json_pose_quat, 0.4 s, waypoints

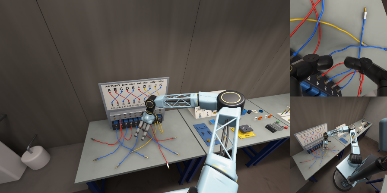R 657 84 209, -6 15 -99, -80 59 14, 19, tips 0 -22 158, 30 123 159, 0 20 160, -30 125 156. Base. Head -9 36. Camera 27 190 1004, 80 -12 -58, -15 -99 0
{"arm": {"position": [0.657, 0.084, 0.209], "rotation": [0.008, -0.448, 0.890, 0.082], "gripper": 0.019, "thumb": [0.000, -0.022, 0.158], "index": [0.030, 0.123, 0.159], "middle": [0.000, 0.020, 0.160], "ring": [-0.030, 0.125, 0.156]}, "base": [0.000, 0.000, 0.000], "head": [-0.151, 0.621]}

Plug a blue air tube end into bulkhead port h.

{"arm": {"position": [0.587, 0.178, 0.174], "rotation": [-0.009, -0.675, 0.736, 0.045], "gripper": 0.018, "index": [0.030, 0.125, 0.157]}, "head": [-0.154, 0.622]}
